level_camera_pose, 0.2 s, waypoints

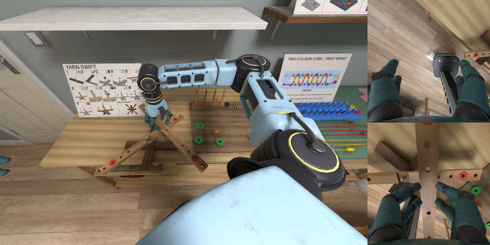R -105 431 348, 1 100 0, 74 0 67, 25, tips 18 -21 130, 19 20 131, -19 20 130, -19 -21 131. L -497 301 69, 0 100 0, 80 0 60, 112, tips 19 66 131, 19 -66 131, -19 -66 131, -19 66 131. Base. Head -37 51. Camera 583, 0 78 63, 100 0 0
R474608337501600500574500567025t500500500i500500500m500500500r500500500 L376575267500600500580500560112t500500500i500500500m500500500r500500500 B500500500 E500500

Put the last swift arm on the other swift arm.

R471612337499600500573501568010t500525489i500461477m500462478r500540477
